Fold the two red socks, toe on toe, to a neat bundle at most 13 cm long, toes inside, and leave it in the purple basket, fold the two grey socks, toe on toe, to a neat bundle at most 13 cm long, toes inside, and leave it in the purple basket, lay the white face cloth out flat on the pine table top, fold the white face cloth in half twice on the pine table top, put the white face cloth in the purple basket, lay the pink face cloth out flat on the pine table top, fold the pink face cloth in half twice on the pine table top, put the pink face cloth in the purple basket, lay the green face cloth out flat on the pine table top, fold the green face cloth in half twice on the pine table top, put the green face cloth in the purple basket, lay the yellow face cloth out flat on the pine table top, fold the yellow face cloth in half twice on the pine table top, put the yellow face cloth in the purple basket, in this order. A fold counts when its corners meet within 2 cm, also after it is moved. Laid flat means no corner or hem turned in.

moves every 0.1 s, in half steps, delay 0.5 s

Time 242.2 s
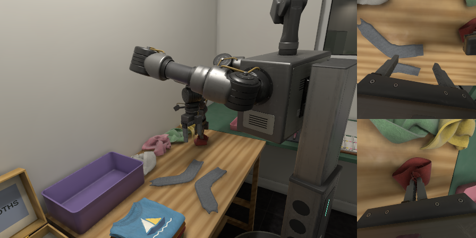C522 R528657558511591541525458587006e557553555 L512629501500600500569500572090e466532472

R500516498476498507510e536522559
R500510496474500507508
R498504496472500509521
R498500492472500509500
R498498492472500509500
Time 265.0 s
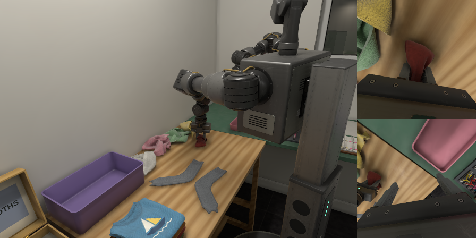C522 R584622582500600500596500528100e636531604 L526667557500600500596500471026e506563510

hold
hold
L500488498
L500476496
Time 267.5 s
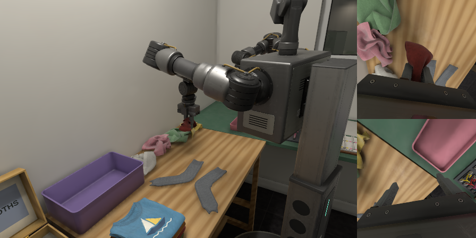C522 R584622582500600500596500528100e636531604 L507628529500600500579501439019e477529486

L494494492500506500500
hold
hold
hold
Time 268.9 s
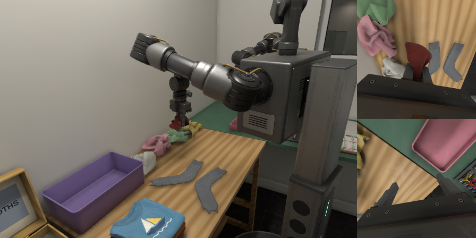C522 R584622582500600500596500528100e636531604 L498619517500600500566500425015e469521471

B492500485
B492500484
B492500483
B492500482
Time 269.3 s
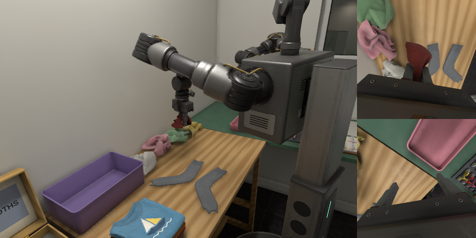C522 R589622581500600500597500525100e641531602 L501619519500600500563500423015e470521473

B492500483
B492500483
B492500484
B492500484
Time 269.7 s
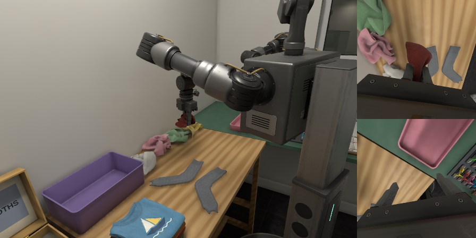C522 R598622579500600500598500520100e650531598 L507619521500600500560500420015e473521477

B493500486
B494500487
B495500489
B496500491
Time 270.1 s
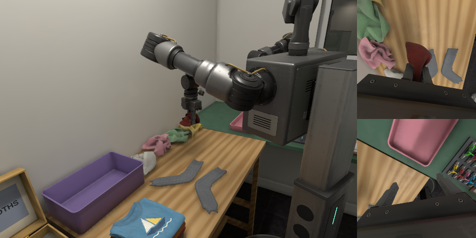C522 R606622577500600500599500515100e660531593 L512619523500600500556500417015e477521481

B497500494
B498500496
hold
B499500498
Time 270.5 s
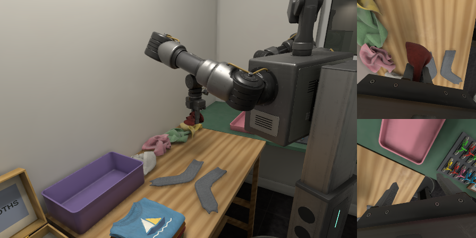C522 R613622574500600500599500511100e668531588 L517619525500600500552500415015e480521484

B499500497
B498500495
B497500494
B495500491
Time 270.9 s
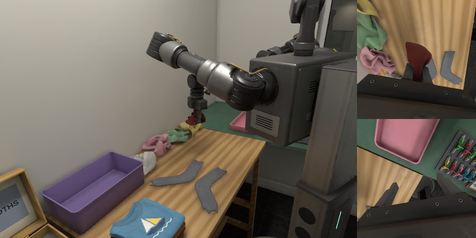C522 R616622573500600500600500509100e671531586 L519619525500600500551500414015e482521486

B494500489
B494500487
B493500486
B492500484
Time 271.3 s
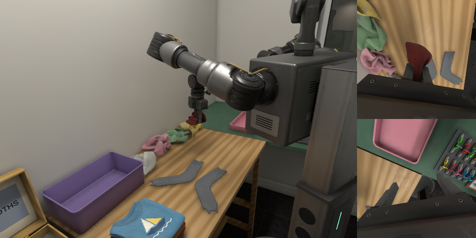C522 R618622573500600500600500508100e673531585 L520619526500600500550500413015e482521487

B492500483
B492500483
B492500483
B492500483
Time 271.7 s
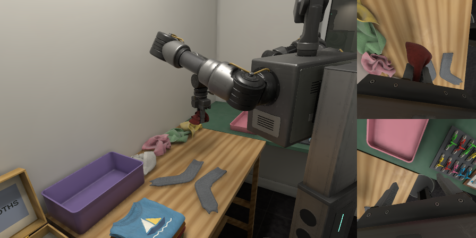C522 R623622570500600500600500505100e678531581 L524619527500600500547500412015e485521488

B492500483
B492500484
B493500485
B494500487
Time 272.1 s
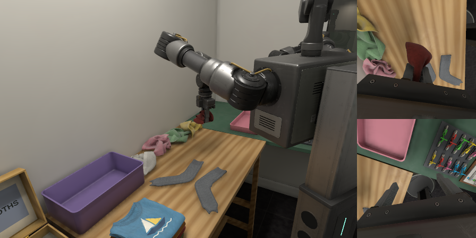C522 R632622567500600500600500500100e687531574 L530619528500600500542500409015e489521492

B494500488
B495500490
B496500492
B497500494
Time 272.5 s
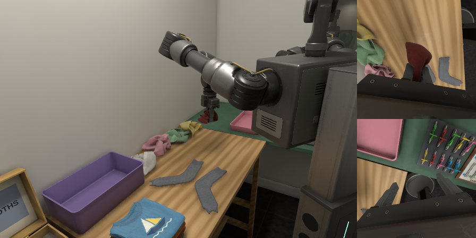C522 R639622563500600500600500495100e695531567 L536619529500600500538500407015e493521495

hold
B500500499
B499500499
B498500496
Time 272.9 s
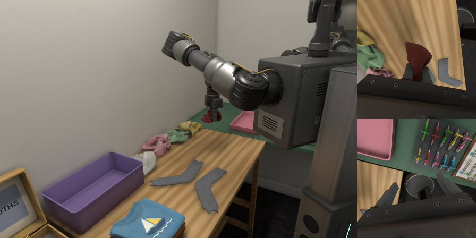C522 R644622560500600500600500492100e701531562 L541619530500600500534500406015e497521497

B497500494
B496500491
B495500489
B494500487
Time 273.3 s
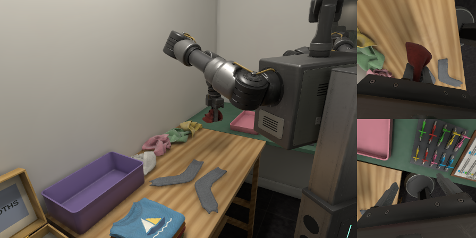C522 R646622559500600500600500491100e702531561 L542619530500600500534500406015e498521498

B493500486
B493500484
B492500483
B492500483
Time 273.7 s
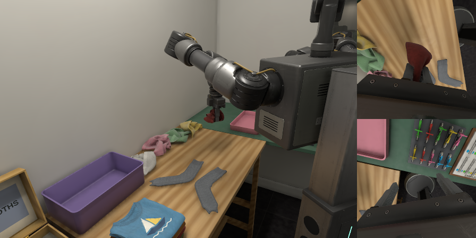C522 R649622557500600500599500489100e705531558 L544619530500600500532500405015e499521499

B492500483
B492500483
B492500484
B493500485
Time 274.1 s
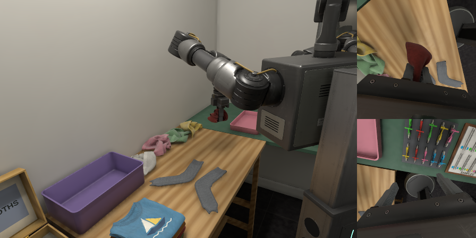C522 R655622553500600500599500484100e711531552 L549619531500600500527500404015e503521501

B493500486
B494500488
B495500490
B496500492
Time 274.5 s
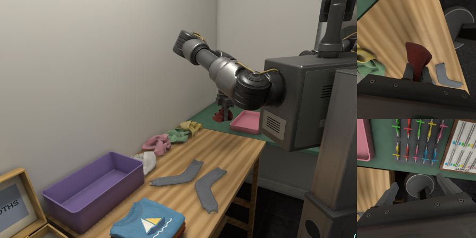C522 R663622548500600500598500479100e718531543 L556619531500600500522500403015e508521504

B497500495
B499500497
hold
B498500496
